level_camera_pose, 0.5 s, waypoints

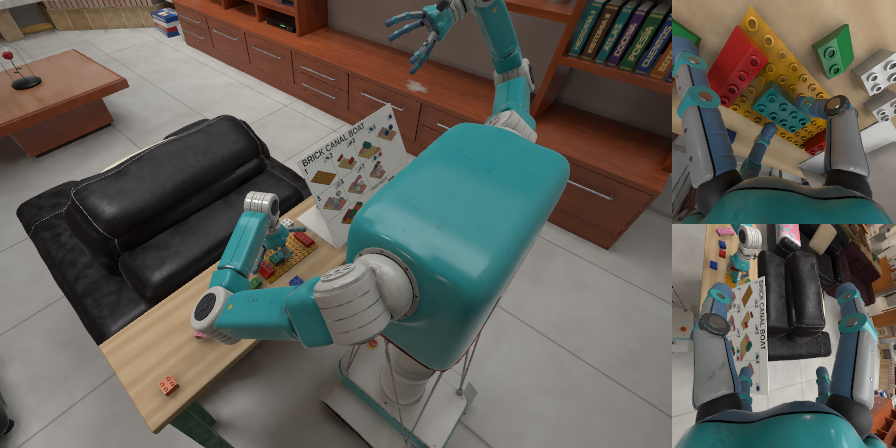R 160 354 912, -81 54 -21, -24 1 97, 126, tips 0 -73 123, 72 0 123, 0 72 123, -72 0 123. L -178 826 635, 8 99 7, -71 0 70, 33, tips 0 25 122, 94 0 110, 0 -21 123, -98 0 106. Base. Camera 858, -1 74 67, 100 2 0
R540589478419554479476501597126t500500500i500500500m500500500r500500500 L455706409508599507429500570033t500500500i500500500m500500500r500500500 B500500500

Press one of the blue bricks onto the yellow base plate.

L451695397487597522457475586046t500505501i502500498m500492500r502500502
